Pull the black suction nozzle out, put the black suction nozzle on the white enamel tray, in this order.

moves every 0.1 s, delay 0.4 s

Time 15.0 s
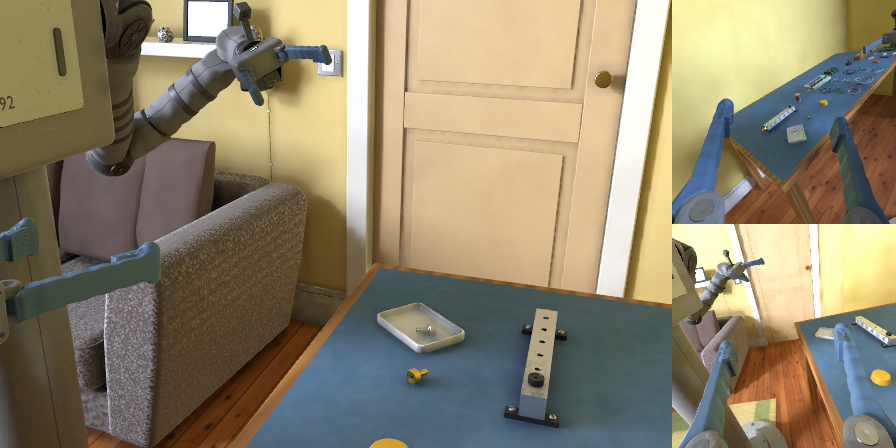C520 R443552388542507590591500458124e345580362 L478535536547507412419544460124e381580587

hold
R507501502499502501500
R518503504497504504500
R533506508495508507500
R547509511493511511500
R558511513491514513500e534502497
R566512515489516514500e541500496
R570512516489518515500e547498496
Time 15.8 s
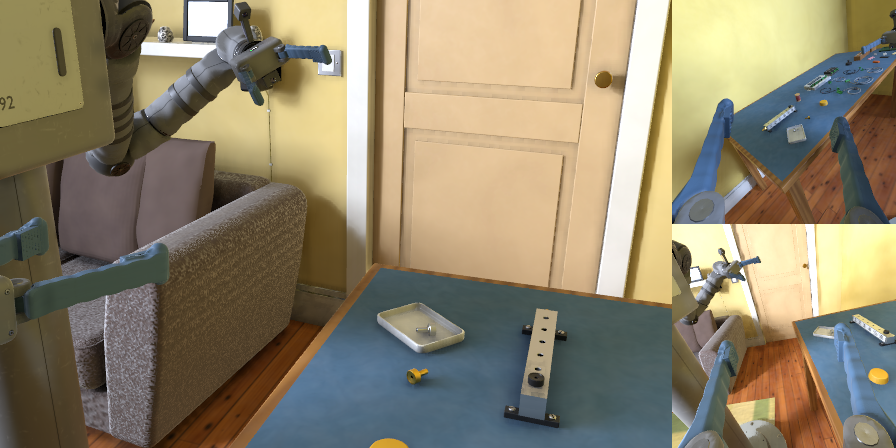C520 R447553389545510589589502455124e348580361 L478535536547507412419544460124e381580587

R572513516488519515485e551495495
R571514516488519516500e555492496
R571515515488519516471e559489497
R571515515488519516500e563486500
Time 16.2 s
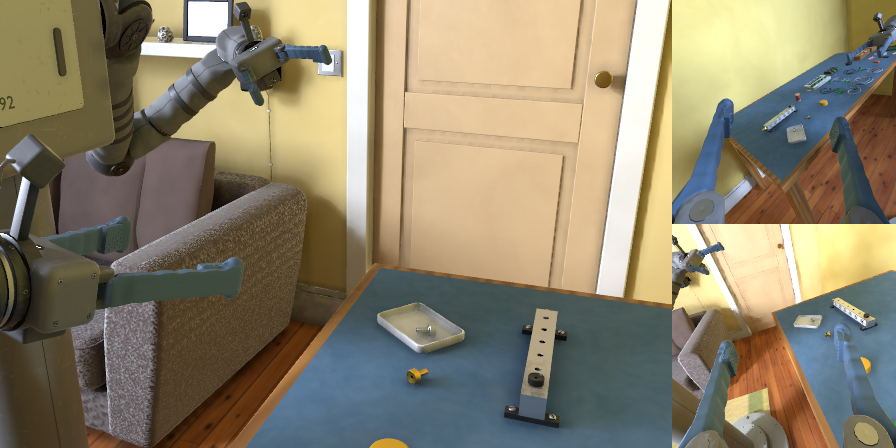C520 R466557394555527579580510441124e360580360 L478535536547507412419543460124e381580587

R571516515488519515461
R571517516488519515500
R570519516488519516485
R569521515488519516500e569466507
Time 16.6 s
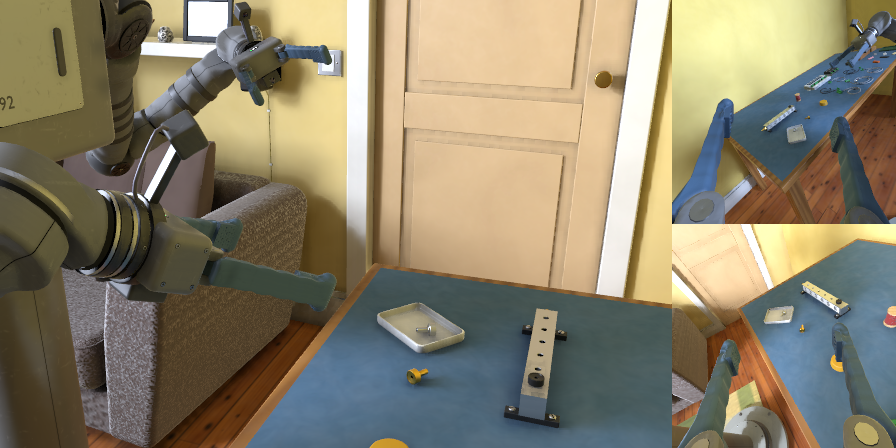C520 R488562399562546564566514426097e378577359 L478535536547507412419543460124e381580587

R568523515488519516484e568455505
R567526514487518516500e567447506
R566528514487518516484e568442512
R564532512487518515500e568440522
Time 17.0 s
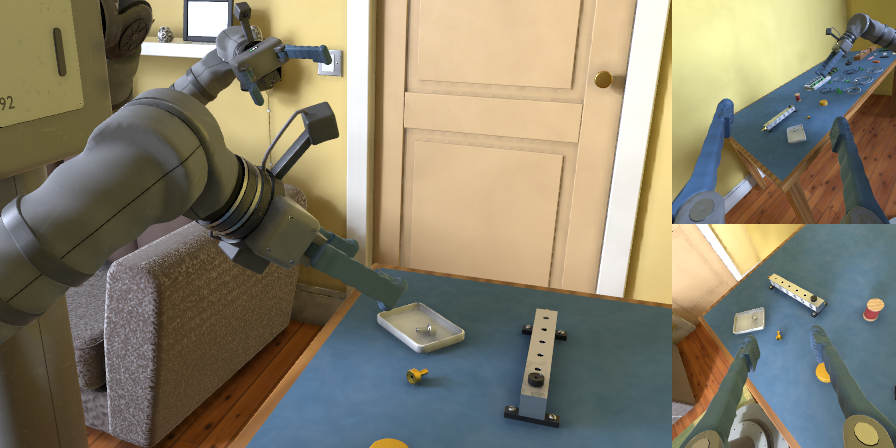C520 R510568404563564545548514413065e399570361 L478535536547507412419543460124e381580587

R562535511487519515500e567440535
R557537510488517514500e561446544
R551537508490514511500e553454550
R541533506493510507500e540467547
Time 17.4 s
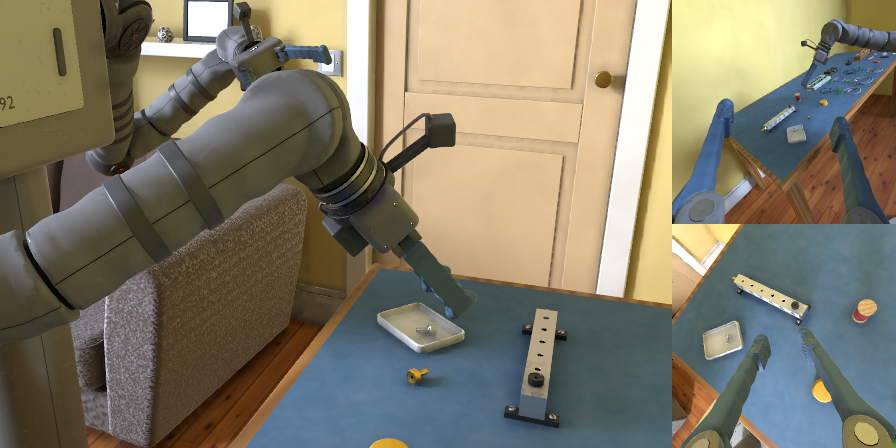C520 R533578410555580522527508404036e420553365 L478535536547507412419543460124e381580587

R532529504e527481539
R521521503
hold
hold
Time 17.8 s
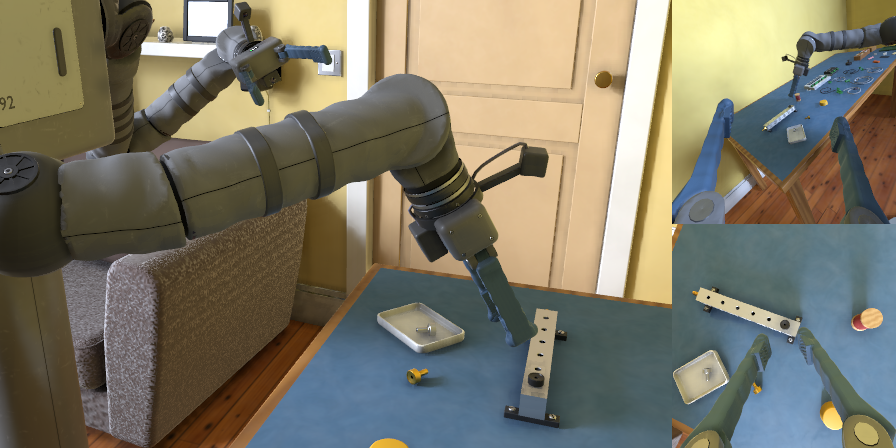C520 R547588413547588508513502401036e438538379 L478535536547507412419543460124e381580587

R502502500
hold
hold
R500502500
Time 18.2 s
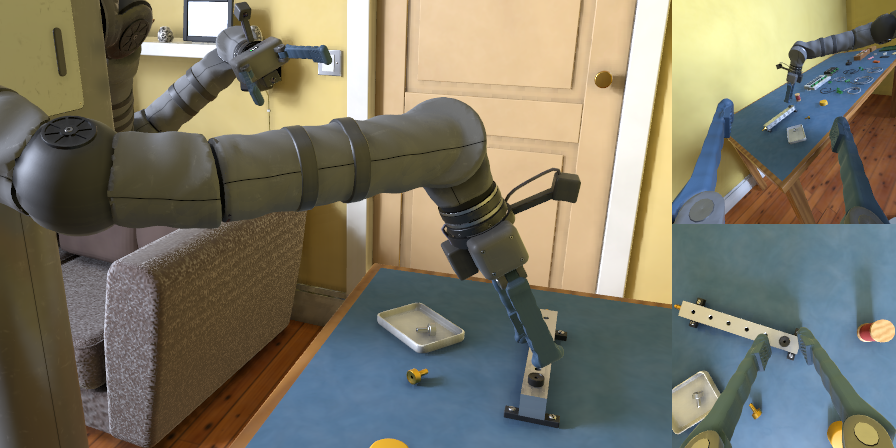C520 R552593414547588505511500401036e442536386 L478535536547507412419544460124e381580587

R503509501
R506517502
R507523502
R506524501
R504520501
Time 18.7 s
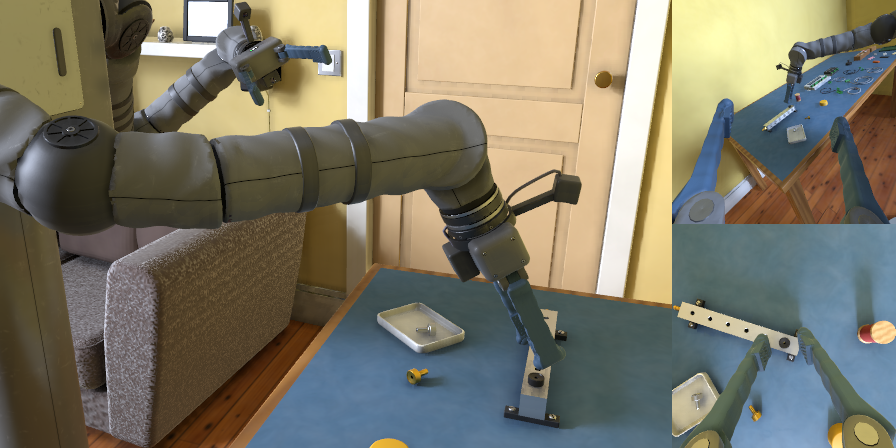C520 R553594414547588505511500401036e442536387 L478535536547507412419543460124e381580587

R502516500
hold
hold
R500502500
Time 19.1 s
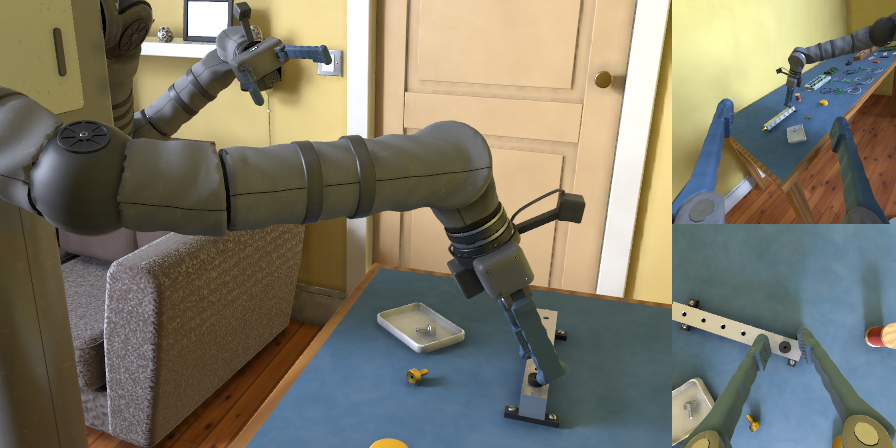C520 R555600414547588505511500401036e443538391 L478535536547507412419543460124e381580587

R500501500500500500464
hold
hold
hold
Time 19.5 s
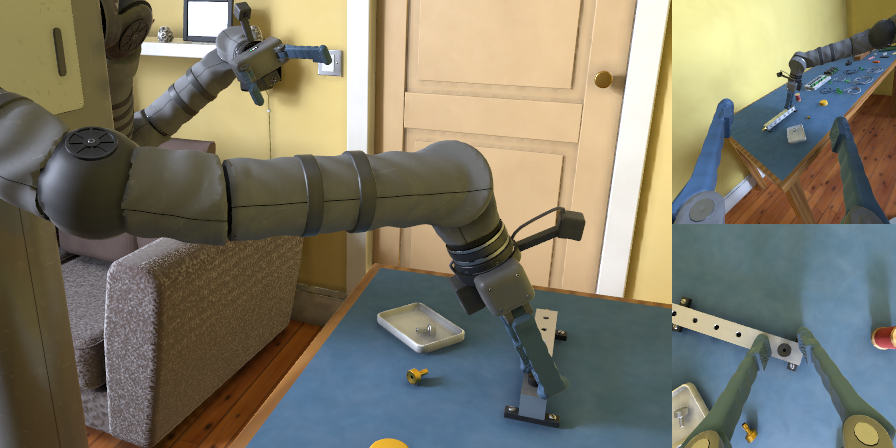C520 R555603414547588505511500401036e443539392 L478535536547507412419543460124e381580587

hold
hold
hold
hold
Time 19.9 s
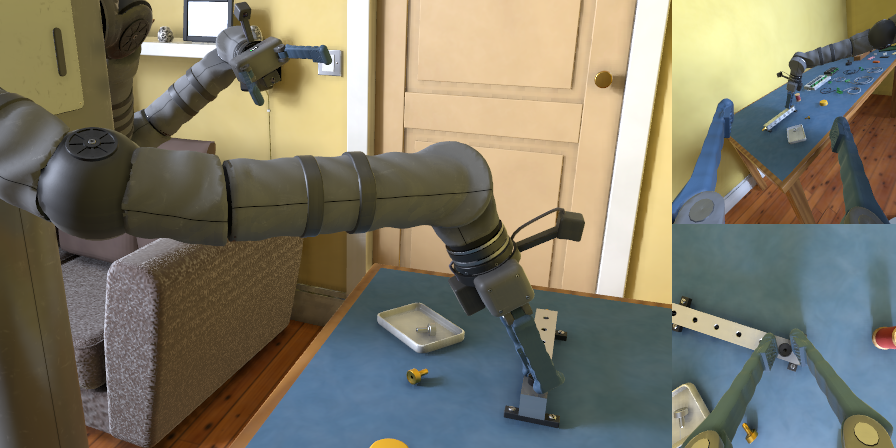C520 R555603415547588505511500401016e443539393 L478535536547507412419543460124e381580587

R500497499
R500494499
R500490499
R500486499
R500481499
R500477499
R500477499
R500479500
R500483501
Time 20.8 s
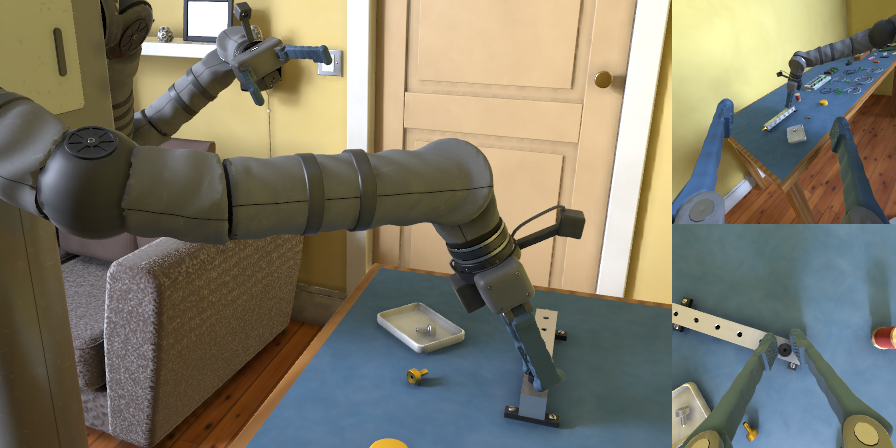C520 R555601414547588505511500401016e443538392 L478535536547507412419543460124e381580587

hold
hold
hold
hold
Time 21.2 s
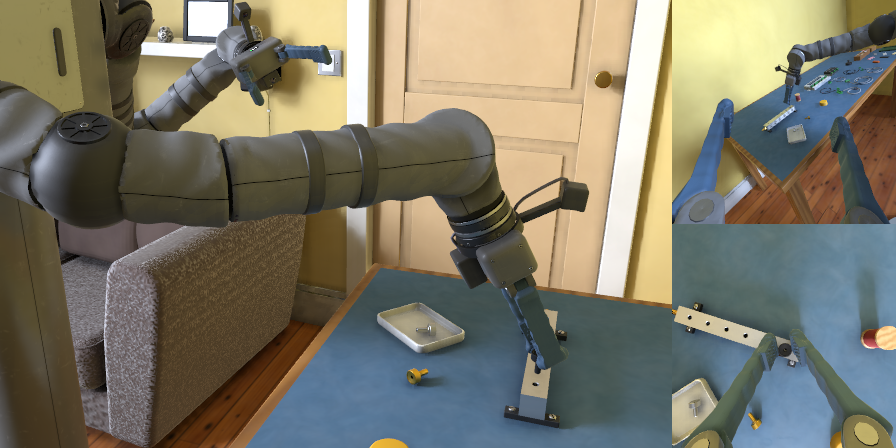C520 R555594414547588505511500401016e444535389 L478535536547507412419544460124e381580587

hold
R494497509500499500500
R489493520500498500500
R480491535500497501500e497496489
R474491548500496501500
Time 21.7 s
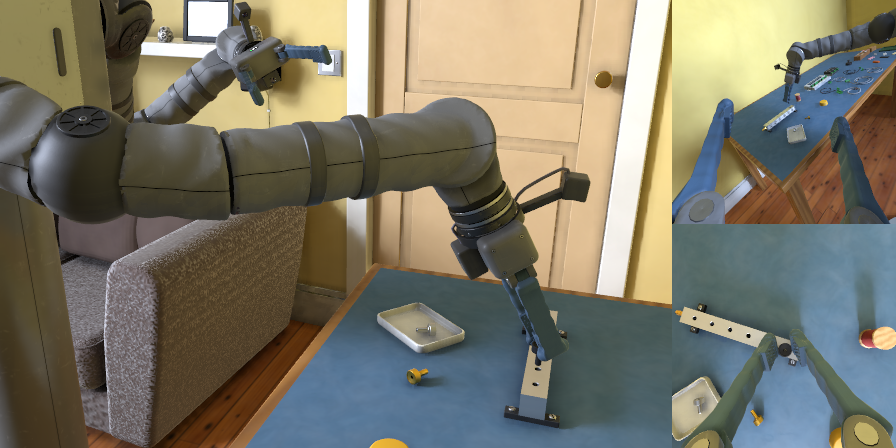C520 R555593414547588505511500401016e444534389 L478535536547507412419543460124e381580587

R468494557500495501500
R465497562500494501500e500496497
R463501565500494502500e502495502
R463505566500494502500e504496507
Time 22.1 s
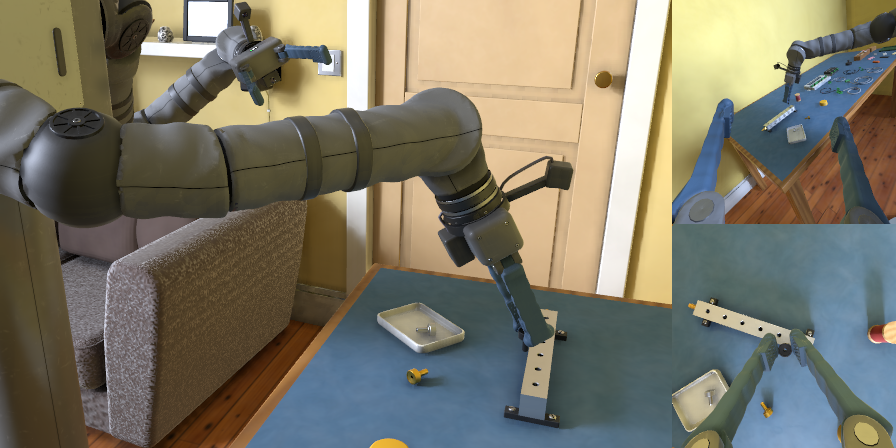C520 R549590425547588506514500401016e443534387 L478535536547507412419543460124e381580587

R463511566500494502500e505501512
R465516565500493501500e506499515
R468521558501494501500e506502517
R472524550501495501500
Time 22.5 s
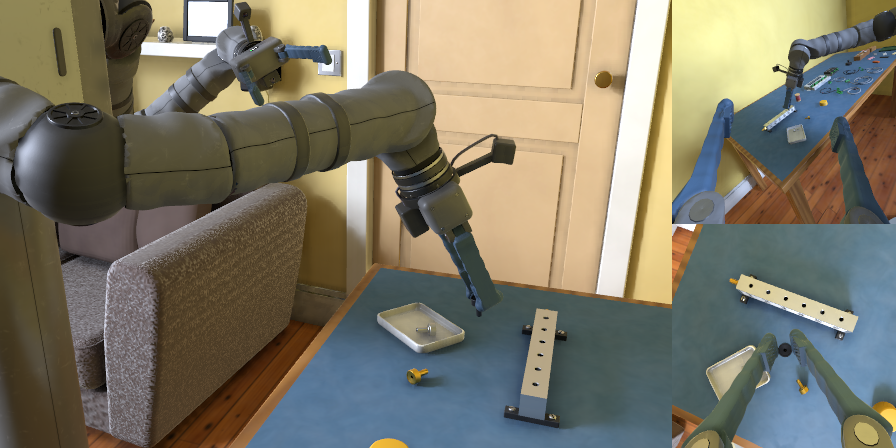C520 R539590443546589508519499402016e443533386 L478535536547507412419543460124e381580587

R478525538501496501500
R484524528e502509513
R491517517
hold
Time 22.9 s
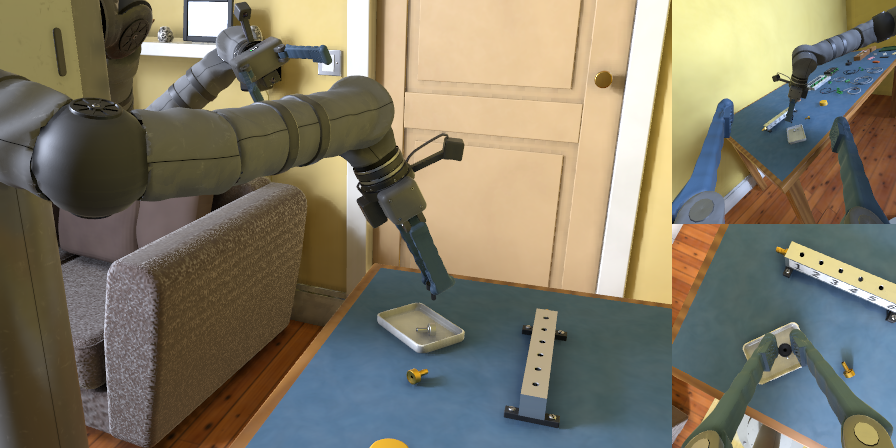C520 R529596461544589511525500403016e445533391 L478535536547507412419543460124e381580587

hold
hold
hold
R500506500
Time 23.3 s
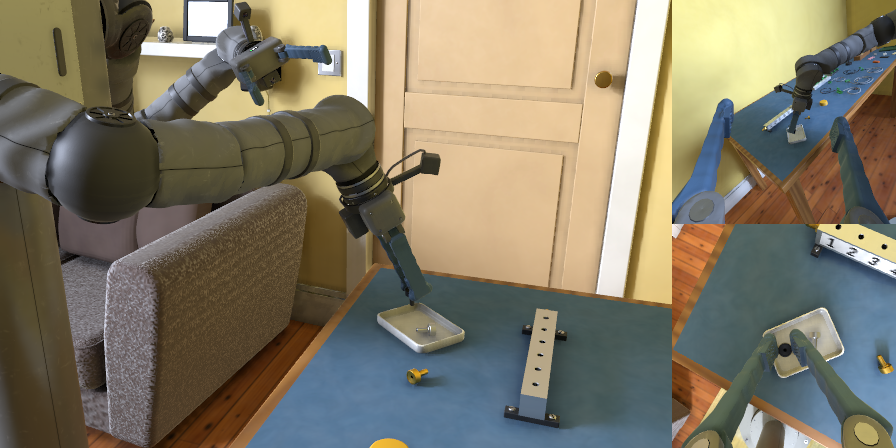C520 R525602468544589513527500404016e445536394 L478535536547507412419544460124e381580587

R500512500
R500515500
R500513500
R500509500
R500506500
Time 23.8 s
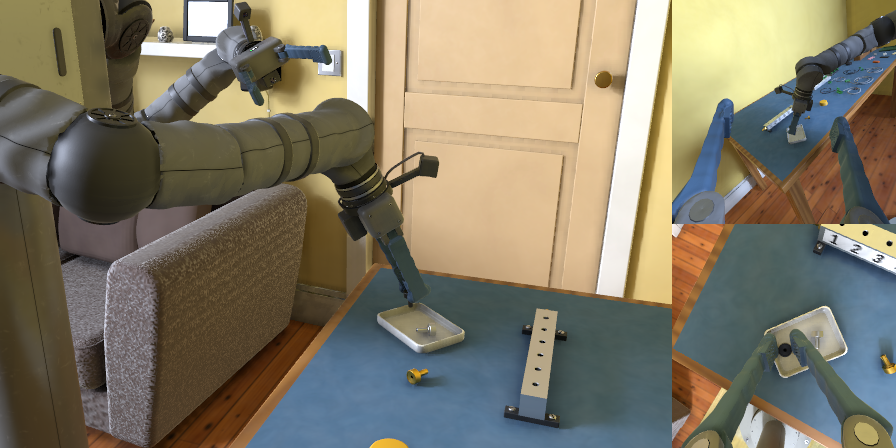C520 R524603469544589513527500404016e445537395 L478535536547507412419543460124e381580587

hold
hold
hold
hold
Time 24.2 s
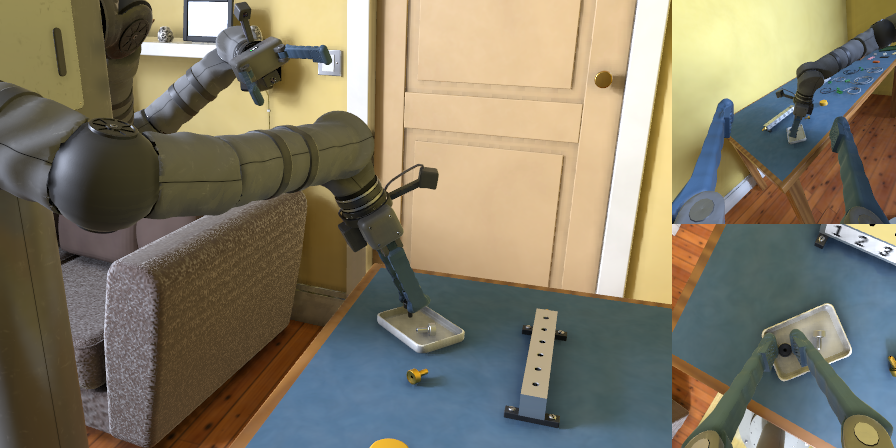C520 R524607469544589513527500404016e444539395 L478535536547507412419543460124e381580587

R500500500500500500513
hold
hold
hold
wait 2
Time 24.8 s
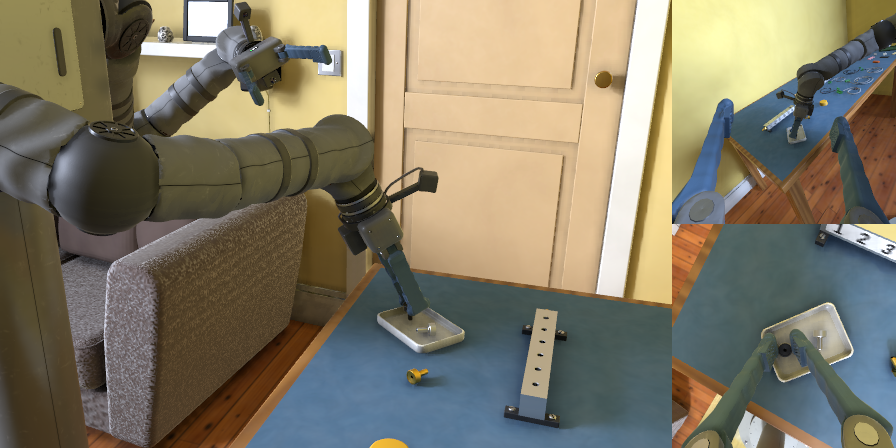C520 R525607469544589513527500404016e444539395 L478535536547507412419543460124e381580587

R499496500500500500504
R499487500
R497473499500500500540
R493458498500500500540
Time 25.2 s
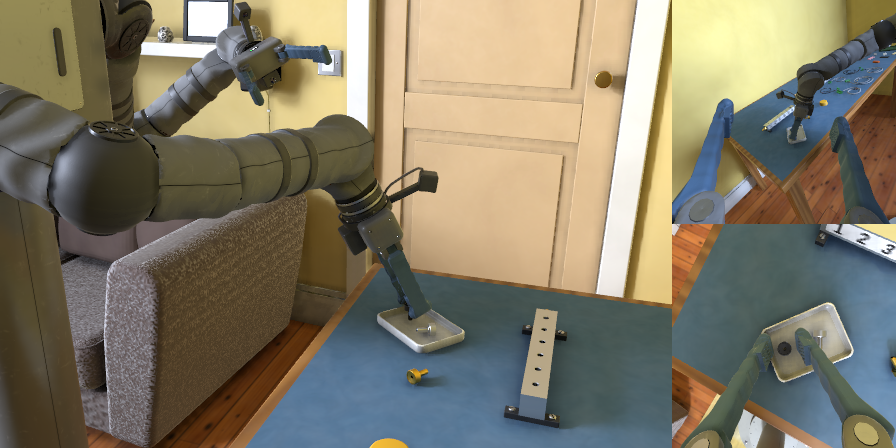C520 R525607469544589513527500404029e444539395 L478535536547507412419543460124e381580587

R489449497500500500540
R485449496500500500540
R486460496499500501536
R490475497
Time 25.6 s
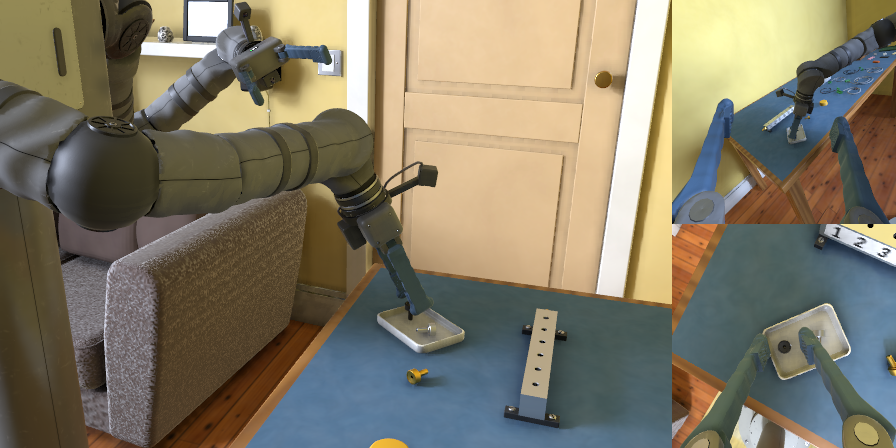C520 R524603468544589513527500404062e445535394 L478535536547507412419543460124e381580587

hold
hold
R500499500500500500500
hold
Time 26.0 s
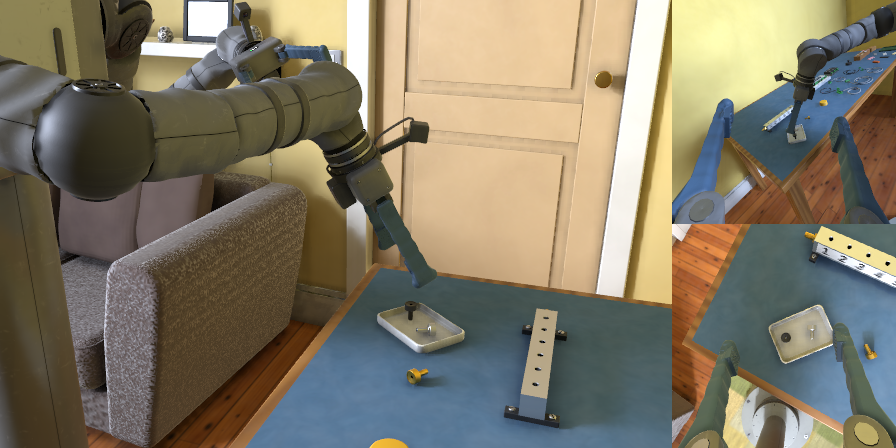C520 R520588467544589513527500404124e445527389 L478535536547507412419544460124e381580587

hold
R500500500
hold
hold
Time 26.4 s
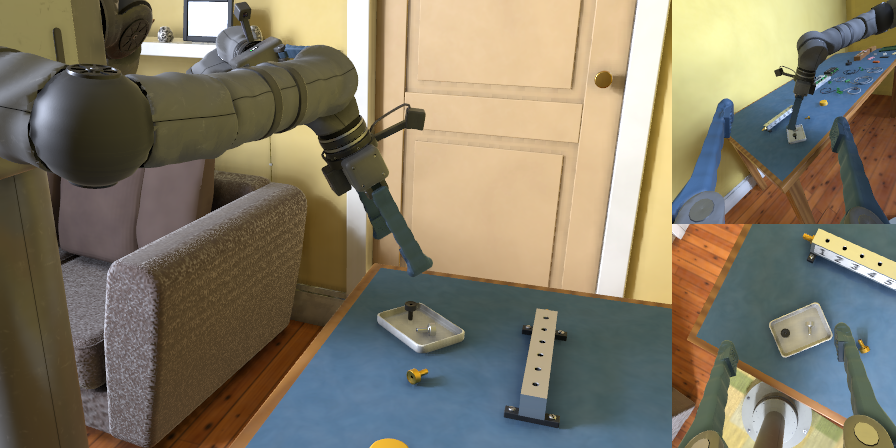C520 R519586467544589512527500404124e445526389 L478535536547507412419543460124e381580587

hold
hold
hold
hold
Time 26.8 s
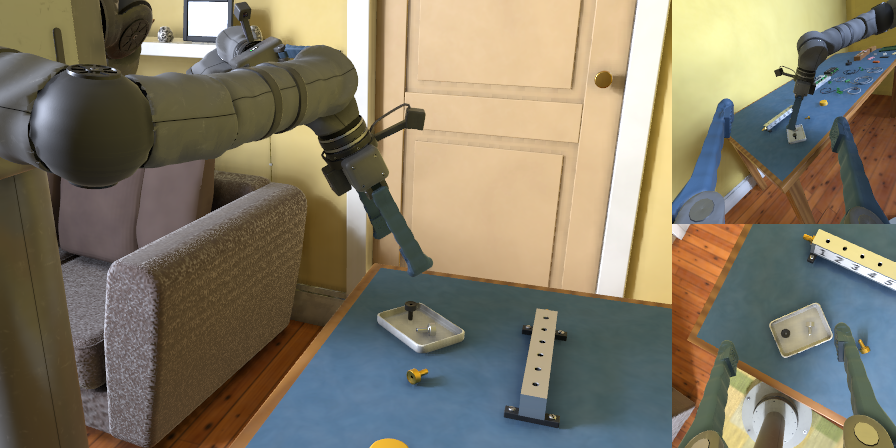C520 R519586467544589512527500404124e445526389 L478535536547507412419544460124e381580587

hold
hold
hold
hold
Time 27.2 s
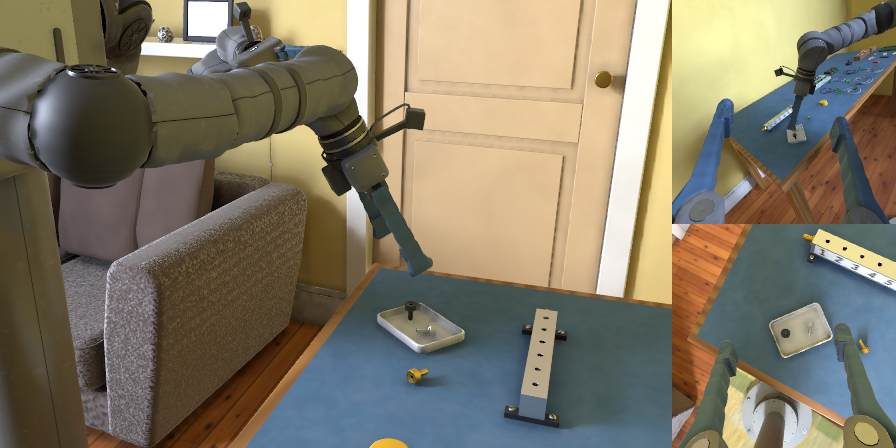C520 R519586467544589512527500404124e445526389 L478535536547507412419543460124e381580587

done
